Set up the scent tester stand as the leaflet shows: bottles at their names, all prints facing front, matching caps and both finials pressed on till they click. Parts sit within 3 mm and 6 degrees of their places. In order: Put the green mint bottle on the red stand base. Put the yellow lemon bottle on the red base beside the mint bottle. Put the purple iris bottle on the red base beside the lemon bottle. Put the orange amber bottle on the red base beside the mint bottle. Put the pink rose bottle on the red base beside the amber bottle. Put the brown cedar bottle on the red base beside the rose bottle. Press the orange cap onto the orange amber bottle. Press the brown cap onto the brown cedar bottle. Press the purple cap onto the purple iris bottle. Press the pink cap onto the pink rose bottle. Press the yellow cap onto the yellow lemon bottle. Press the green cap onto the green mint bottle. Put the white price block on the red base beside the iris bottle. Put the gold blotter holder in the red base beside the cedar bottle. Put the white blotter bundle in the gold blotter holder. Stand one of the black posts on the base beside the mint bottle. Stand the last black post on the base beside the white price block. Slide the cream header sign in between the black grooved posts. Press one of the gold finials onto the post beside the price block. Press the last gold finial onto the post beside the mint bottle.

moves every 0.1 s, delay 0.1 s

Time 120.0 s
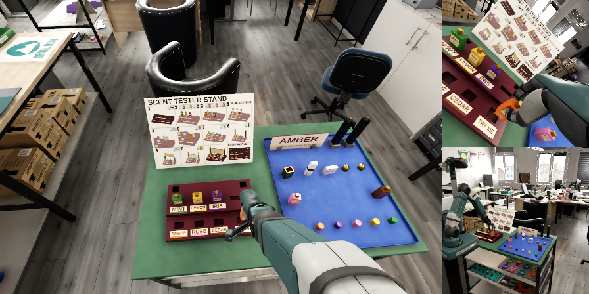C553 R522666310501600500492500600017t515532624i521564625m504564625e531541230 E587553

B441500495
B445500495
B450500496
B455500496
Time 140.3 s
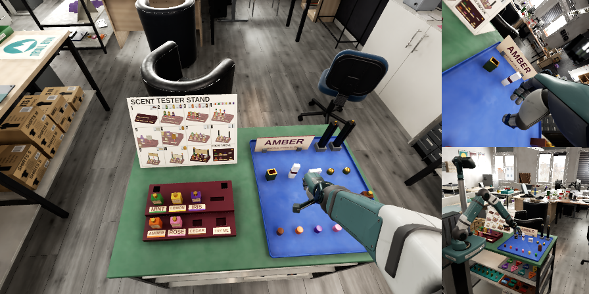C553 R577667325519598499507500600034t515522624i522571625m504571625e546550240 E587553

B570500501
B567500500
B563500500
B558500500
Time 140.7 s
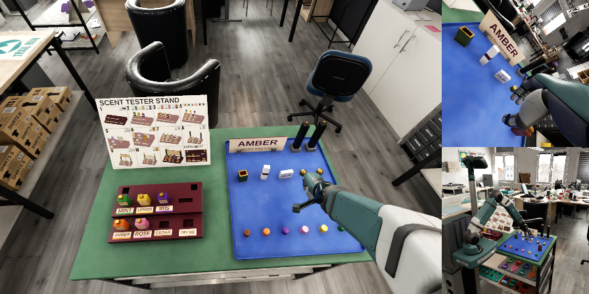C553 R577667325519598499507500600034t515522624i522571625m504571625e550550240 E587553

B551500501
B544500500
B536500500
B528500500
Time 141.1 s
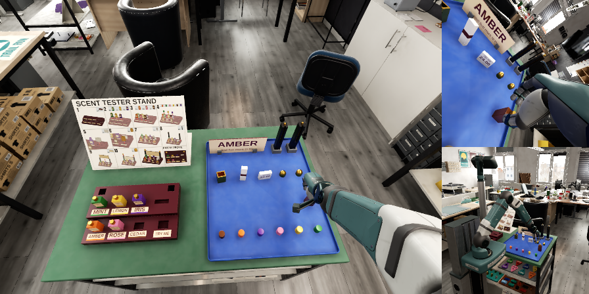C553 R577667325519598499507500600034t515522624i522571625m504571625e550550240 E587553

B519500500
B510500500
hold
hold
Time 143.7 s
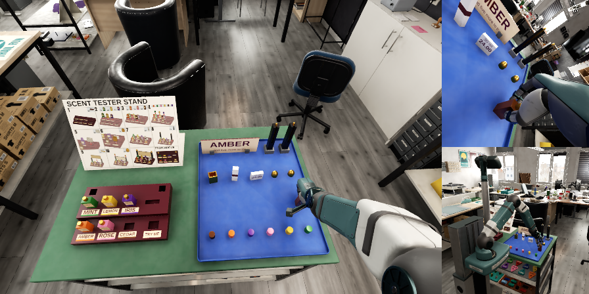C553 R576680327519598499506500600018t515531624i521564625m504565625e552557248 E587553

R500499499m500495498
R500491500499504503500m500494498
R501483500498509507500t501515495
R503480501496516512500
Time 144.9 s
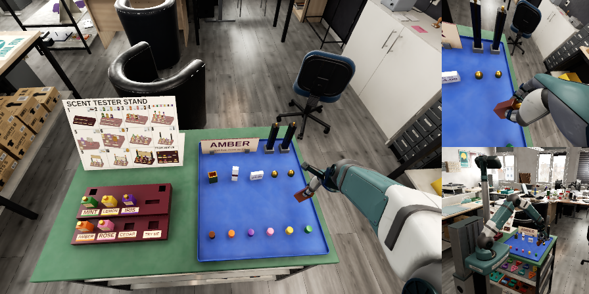C553 R576666327465593487565535567017t515532624i520564625m504564625e553555245 E587553

R503487499491529511500
R502487499491529510500
R502488499490529509500
R501487498489529508500
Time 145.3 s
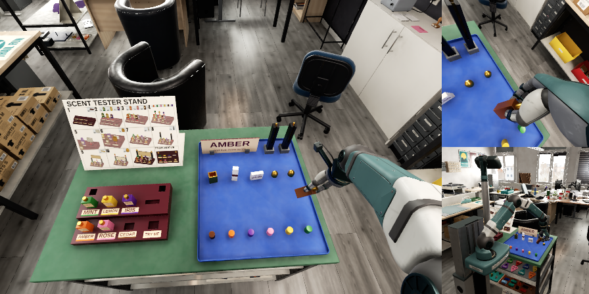C553 R576659327445583496580554525017t515532624i520564625m504564625e555557246 E587553

R498488497488530507500
R491492493488530505500
R484496489487529504500
R480498485486528502500
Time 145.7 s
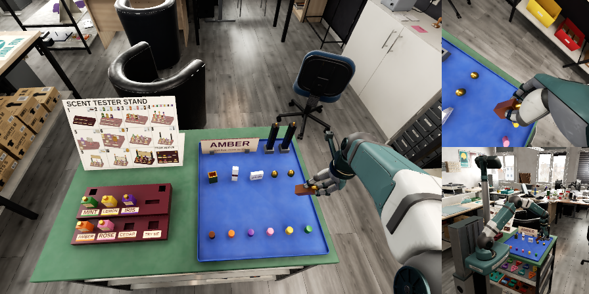C553 R573656324439579507577561480017t515532624i520564625m504564625e554558247 E587553

R478499484485528501500
R476500484484528499500
R475500484483528497500
R475499484483527495500
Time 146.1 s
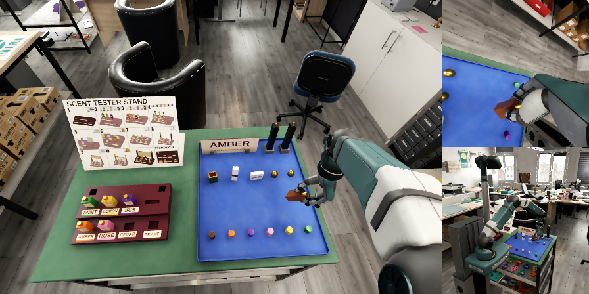C553 R563656318445582513561551439017t515532624i520564625m504564625e550558249 E587553

R475499484483527493500
R477499486482526491500
R480499488482525489500
R484500492482524487500
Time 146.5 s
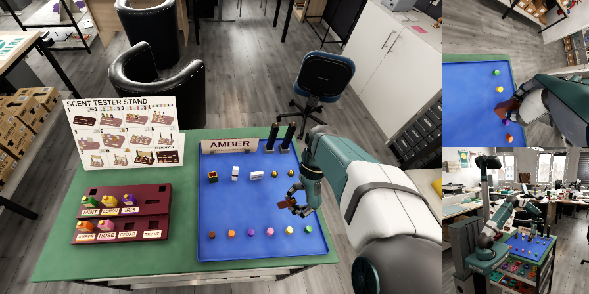C553 R555655313459590511540529413017t515532624i520564625m504564625e547559251 E587553

R487500494484522486500
R491500496486518488500
R494500497490513490500
R497500498494507495500
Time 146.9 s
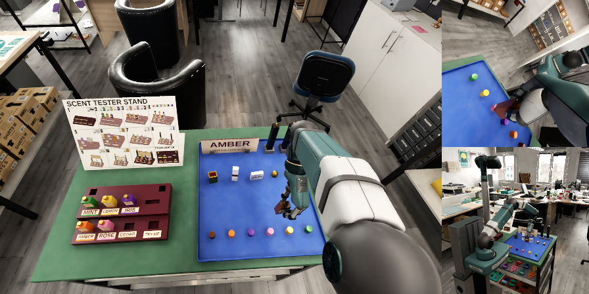C553 R551655310478598500515503401017t515532624i520564625m504564625e543565257 E587553

hold
hold
hold
hold
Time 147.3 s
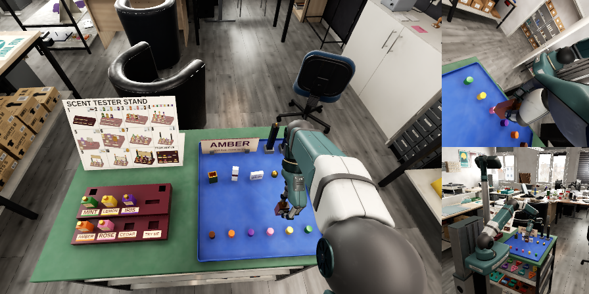C553 R550656310481598497512500401017t515532624i520564625m504564625e542568258 E587553

Rt500515495 B498500500
B493500500
B484500500
B475500500
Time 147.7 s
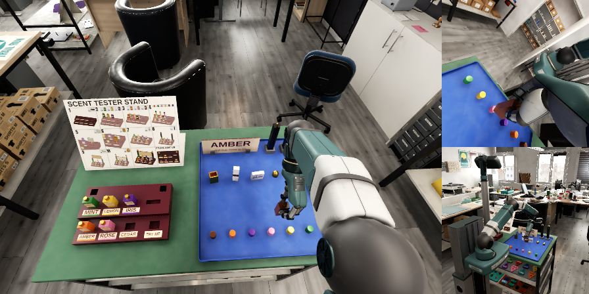C553 R550656310480598497512500401017t515532624i520564625m504564625e543568258 E587553

B467500500
B459500500
B452500499
B445500499
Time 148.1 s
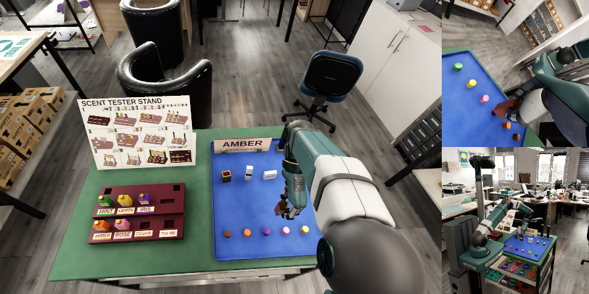C553 R550656310480598497512500401017t515532624i520564625m504564625e542568258 E587553

B439500499
B435500499
B431500499
B428500500
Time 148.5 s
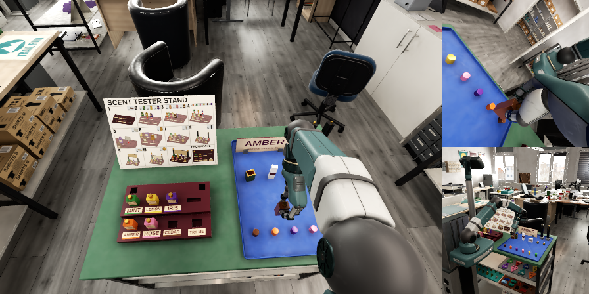C553 R550656310481598497512500401017t515532624i520564625m504564625e546568258 E587553

B426500500
B426500500
B427500499
B428500499
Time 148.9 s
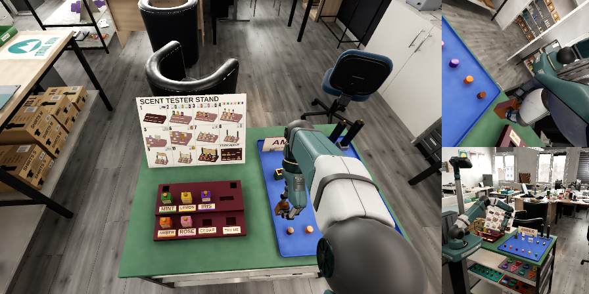C553 R550656310481598497512500401017t515532624i520564625m504564625e546568258 E587553

B430500499
B433500500
B438500500
B443500499
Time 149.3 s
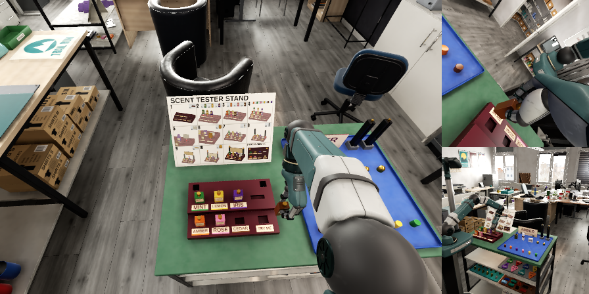C553 R551656310481598497512500401017t515532624i520564625m504564625e543568258 E587553

B450500499
B457500500
B465500500
B472500500
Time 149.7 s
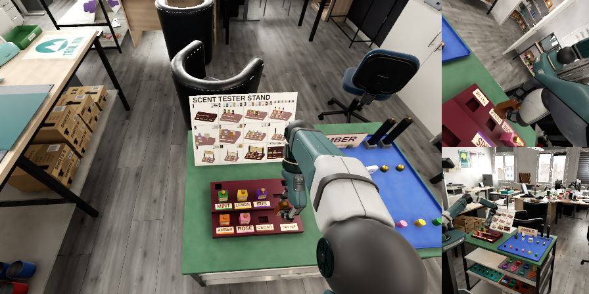C553 R551656310481598497512500401017t515532624i520564625m504564625e545568258 E587553

B480500500
B489500500
hold
hold
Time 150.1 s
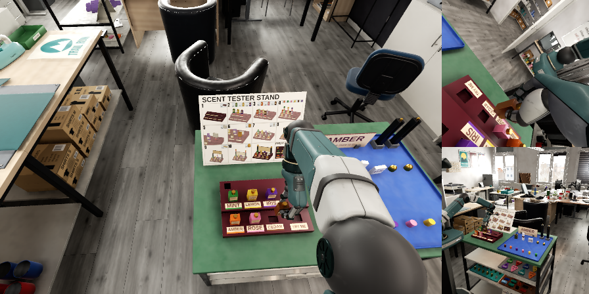C553 R550656310481598497512500401017t515532624i520564625m504564625e543568258 E587553

hold
hold
hold
hold
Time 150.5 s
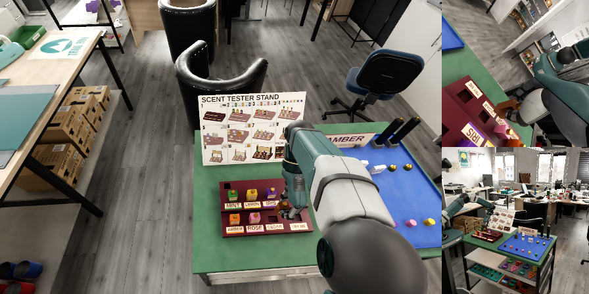C553 R550656310481598497512500401017t515532624i520564625m504564625e543568258 E587553

R498513501499501499500
R496527502
R495534503498501498500
R496531502498501498500
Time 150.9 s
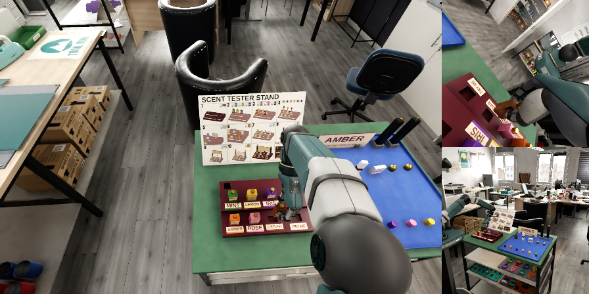C553 R549663310482598496511498401017t515532624i520564625m504564625e542571260 E587553

R498524501
R499516500
R500510499
R500508499
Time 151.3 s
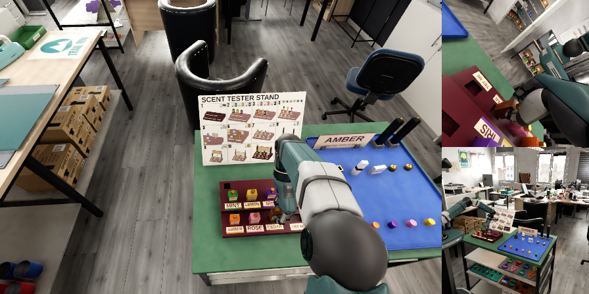C553 R549672311483598495510497401017t515532624i520564625m504564625e542578264 E587553

hold
hold
hold
hold
R501501500
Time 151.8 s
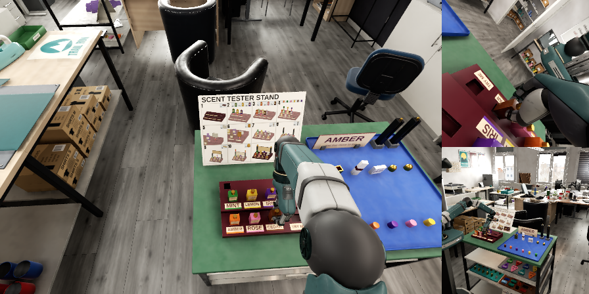C553 R549674311483598495510497401017t515532624i520564625m504564625e542578265 E587553

R501503500
R501505500
R500505500
R500505499
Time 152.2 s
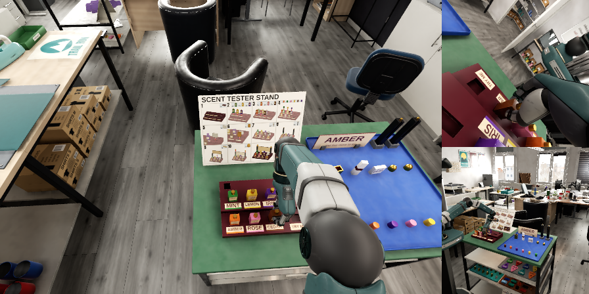C553 R549675311483598495510497401017t515532624i520564625m504564625e542579265 E587553

R500505499
R500506500
R500506500
R500505500
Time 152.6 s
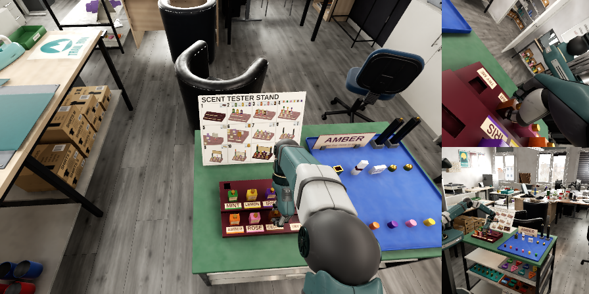C553 R549677311483598495510497401017t515532624i520564625m504564625e542580266 E587553

hold
hold
hold
Rt501509497i500493498m500497499
R500499500t500502500i500499500m500499500
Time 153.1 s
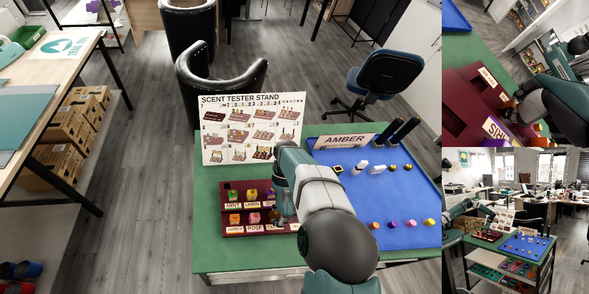C553 R549678311483598495510497401017t515532624i520564625m504564625e542581266 E587553

R500498500t500498500i500502500m500502500
R500496500t500497500i500504500m500504500
R500484499t500493500i500506500m500506500
R502473499501500501500t500493500i500506500
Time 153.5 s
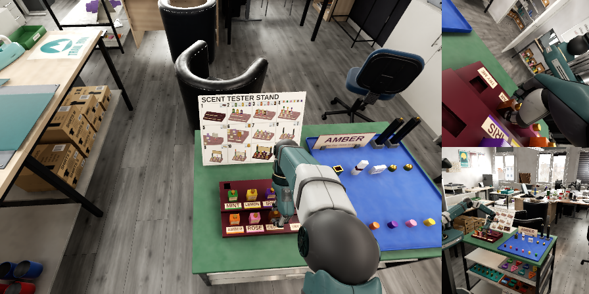C553 R549677311483598495510497401023t515529624i520567625m504567625e542581266 E587553

R509472498506494506500i500503500
R517480497512488511500
R524488496517483515500
R526495495519479515500
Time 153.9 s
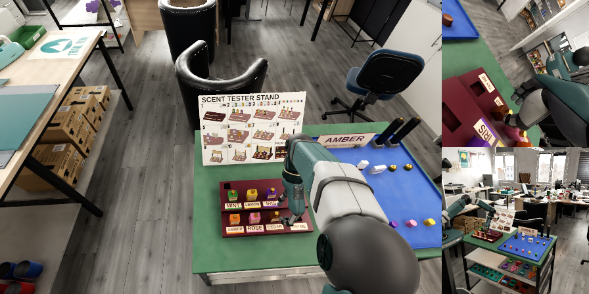C553 R553667310473596504521510403033t514523624i521571625m504571625e544571260 E587553

R527498495520477513500
R527499496520476510500i501500500
R530499497520475508500
R532500496520474505500
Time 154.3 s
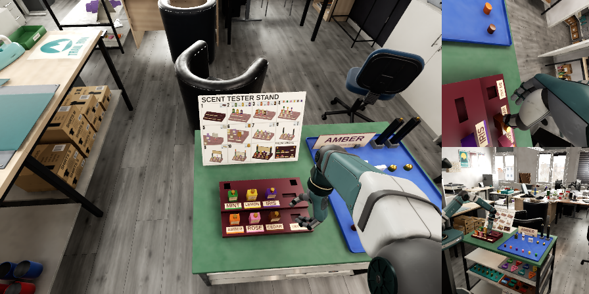C553 R566666309451585518549545425033t515523624i521571625m504571625e552558248 E587553

R534500496519473503500
R534500497518473500500
R534500498518472497500
R534500498517472494500
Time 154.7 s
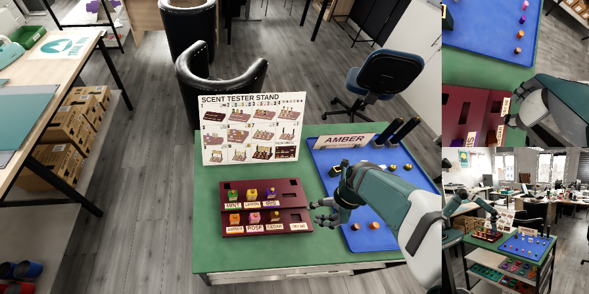C553 R579666308443580519569560458033t515523624i521571625m504571625e557554243 E587553

R533499497515472492500
R533499497514472490500
R532499497512472488500
R532499497511472486500
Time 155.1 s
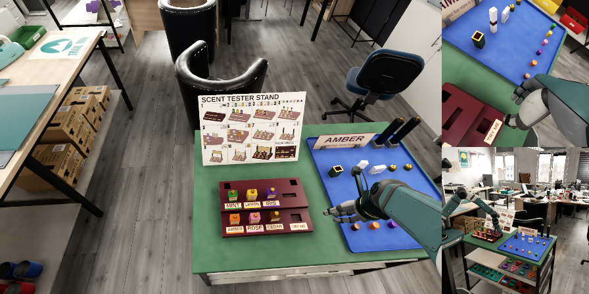C553 R594666306447584512585553508033t515523624i521571625m504571625e562551236 E587553

R531499497509472484500
R530499497508472483500
R529504497506473481500
R529510497505474480500
